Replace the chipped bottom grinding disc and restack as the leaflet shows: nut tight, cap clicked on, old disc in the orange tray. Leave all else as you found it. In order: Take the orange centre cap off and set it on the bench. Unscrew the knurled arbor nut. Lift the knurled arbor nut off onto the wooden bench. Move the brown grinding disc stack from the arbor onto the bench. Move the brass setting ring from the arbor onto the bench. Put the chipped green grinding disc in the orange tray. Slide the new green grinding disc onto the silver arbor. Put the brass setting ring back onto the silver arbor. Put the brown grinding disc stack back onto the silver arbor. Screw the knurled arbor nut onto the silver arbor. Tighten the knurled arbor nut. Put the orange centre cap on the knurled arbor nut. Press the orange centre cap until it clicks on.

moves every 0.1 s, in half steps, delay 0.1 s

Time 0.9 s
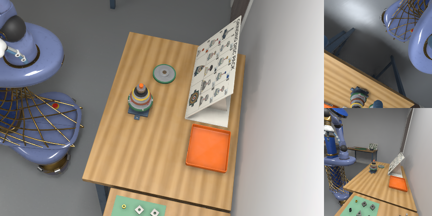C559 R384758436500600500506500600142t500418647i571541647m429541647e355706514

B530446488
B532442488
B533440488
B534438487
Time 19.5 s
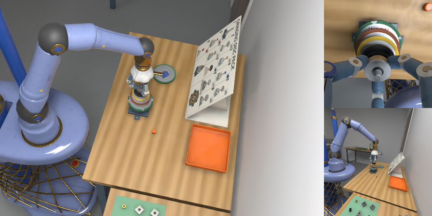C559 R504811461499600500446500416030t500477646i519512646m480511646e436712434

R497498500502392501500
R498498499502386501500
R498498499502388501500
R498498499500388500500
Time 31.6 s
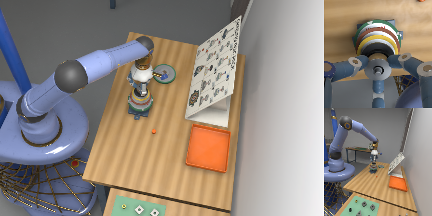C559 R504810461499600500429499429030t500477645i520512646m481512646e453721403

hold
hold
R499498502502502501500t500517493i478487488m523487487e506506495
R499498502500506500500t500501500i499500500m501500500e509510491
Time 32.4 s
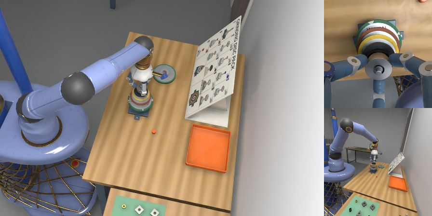C559 R504810461500600500424500435035t500475646i523513647m479513647e456725399

R500500500500590500500t500496499i501502499m497501499
R500498500500602500500
R500498500500606500500t500499500i502501500m497502500
R500498500500608500500t500500501i502501501m497502501
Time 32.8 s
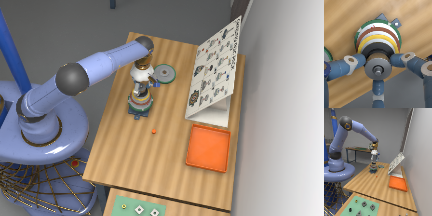C559 R504810461500600500400500502040t500471645i524515646m477514646e450719406

R501500498499606502500t500499502i502501501
R500500497499608502500m498501501
R500498500500608500500i501500500
R500498500498606499500t500499500i501500500m499500500
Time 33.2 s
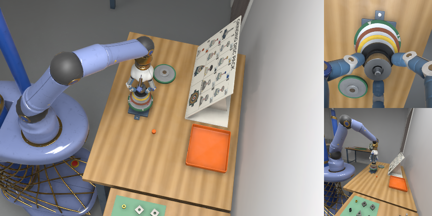C559 R504810461499600500425499566044t500470646i526515646m474516646e447716411

R500500500498606499500
R500500500500608500500
R500498500500606500500
R500498500499606502500
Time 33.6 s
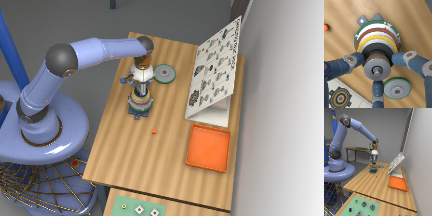C559 R504810461500600500495500600046t500469646i527515646m473516647e444714417

R501500498499608502500
R500500497500606500500
R498500499498606499500
R500498500498608499500
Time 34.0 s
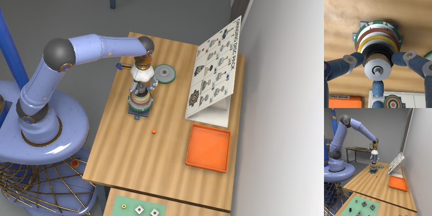C559 R504810461499600500574500567046t500469646i527515646m473516647e441713422

R500498500500608500500
R500500500500608500500
R500500500500606500500
R500500500498606499500
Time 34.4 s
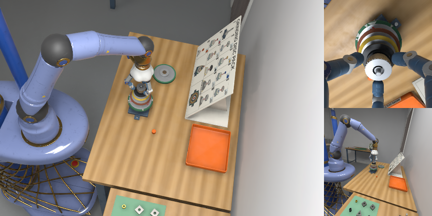C559 R504810461499600500600501503046t500469646i527515646m473516647e440712424

R500500500498606499500
R500498500500608500500
R500498500500608500500
R498500499500608500500
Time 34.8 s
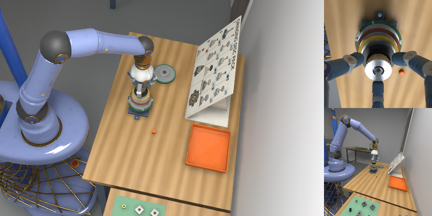C559 R504810461499600500565501424046t500469646i527515646m473516647e439712427

R500500500498606499500
R501500498498606499500
R500500500500606500500
R500500500500608500500
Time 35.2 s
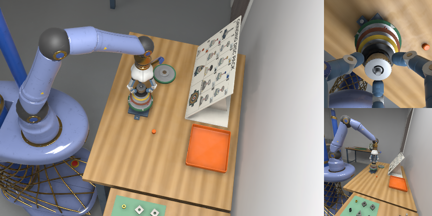C559 R504810461500600500501500400046t500469646i527515646m473516647e438712429

R500498500498608499500
R500498500498602499500
R498500499500576500500
R498500499500552500500
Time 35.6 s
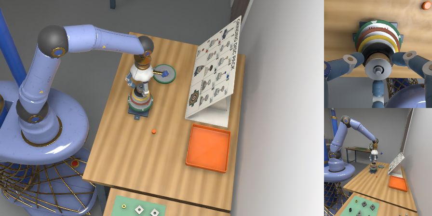C559 R504810461500600500425500434046t500469646i527515646m473516647e436712432

R500500500499538502500e494502518
R500500500500524500500e492502524
hold
hold
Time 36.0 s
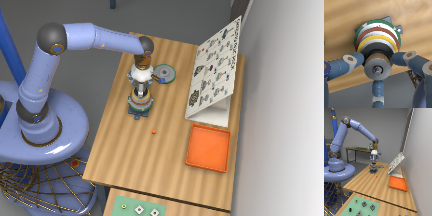C559 R504810461499600500412500453046t500469646i527515646m473516647e435712435

hold
Rt500501500i499499500m501499500
R500498500500496500500t500505500i496498500m504498500
hold
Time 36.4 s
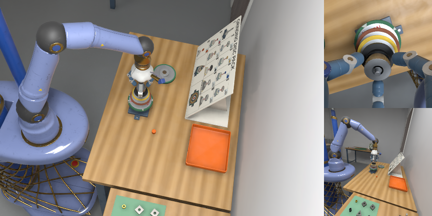C559 R504810461500600500412500453046t500469646i527515646m473515647e435712435

R500500500500494500500t500505500i496498500m504498500
R500500500500492500500t500505500i496498500m504497500
R500500500500492500500t500499500i496498500m504497500
R500500500500486500500t500501500i500499500m501500500
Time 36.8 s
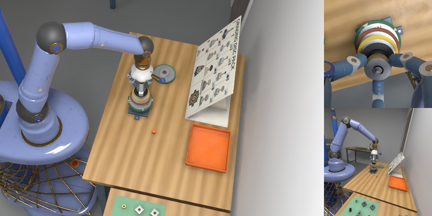C559 R504810461500600500414500449036t500474647i522513647m477513647e435712435

R500500500500474500500t500514494i484490492m517491492
R500500500500456500500t500527486i469482479m531482479
R500500500500438500500t500534479i460477467m540477467
R498498499500418500500i462477468
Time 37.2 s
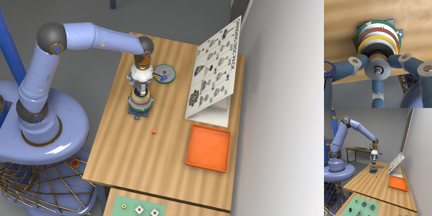C559 R504810461500600500425500433031t500477646i520512646m479512646e436712434

R497498500500402500500i463477469
R497498500500394500500t500532481m540479468
R498496499502392501500
R498496499502392501500
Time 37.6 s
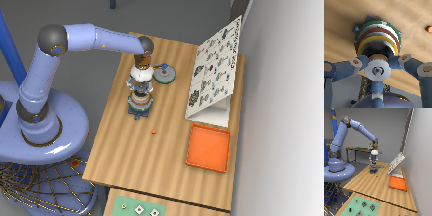C559 R504810461500600500484500401030t500477645i519513645m479511646e436712433

R498498499500392500500
R498498499500392500500
R498496499502392501500
R498496499502392501500
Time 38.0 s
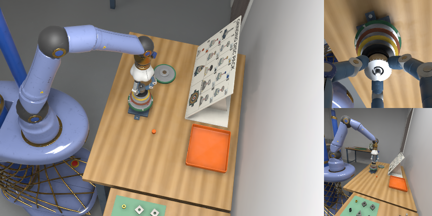C559 R504810461500600500568500426030t500477645i519513645m479511646e437712430

R498498499500392500500
R498498499500394500500
R498496499502392501500i464476469m540480468
R498498499502392501500
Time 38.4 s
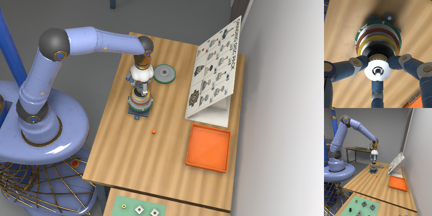C559 R504810461500600500599500487030t500478645i519513645m479511646e438712428

R500498500500392500500
R500496500500392500500
R500496500502392501500
R500498500502392501500
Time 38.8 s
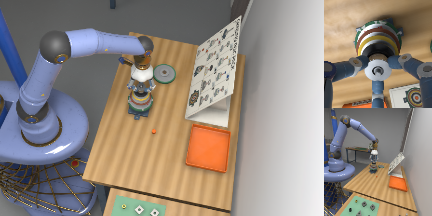C559 R504810461500600500578500562030t500477645i519512645m480512646e439712426

R500498500500390500500
R500496500500392500500
R500498500500392500500
R500498500500392500500
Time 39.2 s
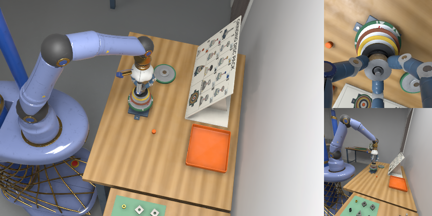C559 R504810461500600500509500600030t500477645i519512645m480511646e440713423

R499496502500394500500
R499498502500394500500
R499498502502392501500
R499496502502390501500
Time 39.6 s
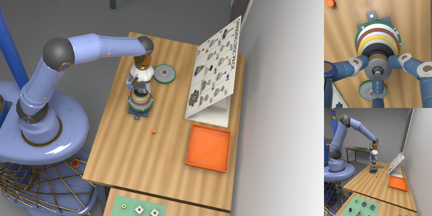C559 R504810461500600500436500576030t500477645i519512645m480511646e442713420

R499498502500392500500
R499498502500392500500
R499498502500394500500
R499498502502392501500
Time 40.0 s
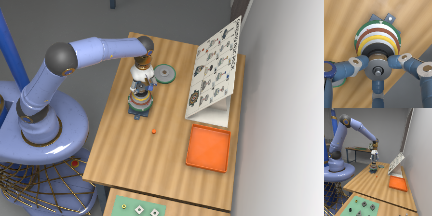C559 R504810461500600500400500506030t500477645i520512645m480512646e444714416

R497498500502396501500e520514463
R496500502502412501500e540532435
R496498502500432500500e558554414
R499496502501464498500e544546436
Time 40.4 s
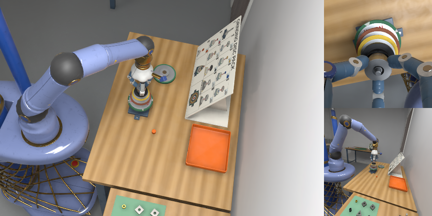C559 R504810461499600500422499437030t500477645i520511645m481512645e450718408

R499498502503488500500
hold
hold
R499498502499504502500t500525487i469482479m531483479
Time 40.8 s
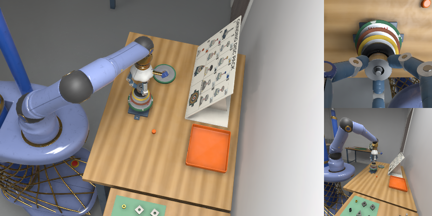C559 R504810461500600500434500425030t500477645i520512645m481512645e455724399

R499498502499508502500t500509497i488493495m512494495e508506496
R499498502500516500500t500499500i500500501m500500501e510508490
R499498502500530500500t500499500i500501500m499500500
R499498502500552500500t500498499i500501499m498500499
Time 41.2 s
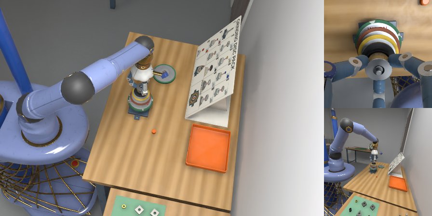C559 R504809461500600500427500431034t500476646i522512647m480514647e456725399

R500500500500572500500t500498499i500501499m498500499
R498500499500590500500t500496499i501502499m497501499
R498500499500602500500t500497500m497501500
R500498500500608500500t500499500i502501500
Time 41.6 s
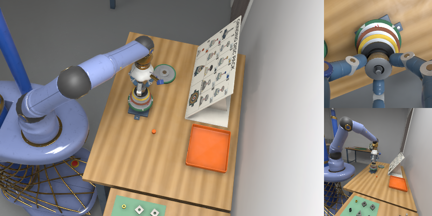C559 R504809461499600500404500472038t500473645i524513646m478514646e453721403

R501498498500608500500t500499501i502501500m497501500
R501498498498608499500t500498502i502501501m497501501
R500500500497608500500t500498501
R500500500499606502500
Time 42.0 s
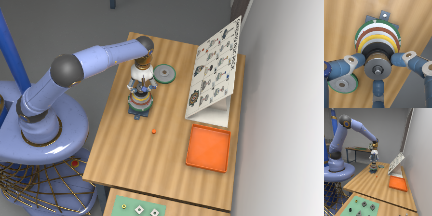C559 R504809461500600500413500549043t500471646i526515646m475515646e448717410

R500500500500606500500
R500498500498608499500
R498498499498608499500
R501498498500606500500
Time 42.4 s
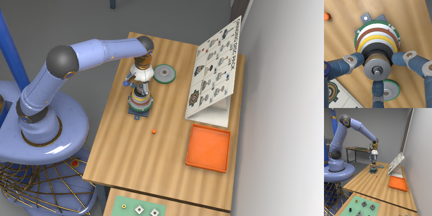C559 R504809461500600500484500599045t500470646i527515647m474516647e444714417

R500500500500606500500
R500500500500606500500
R500500500500606500500
R500498500500608500500
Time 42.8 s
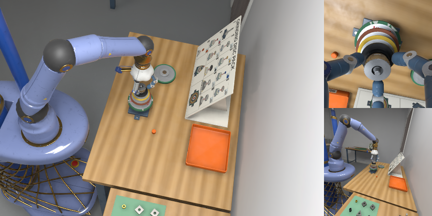C559 R504809461500600500551500586045t500470646i527515647m474516647e442713420

R501498498500608500500
R498500499500606500500
R498500499499606502500
R500500500497608500500
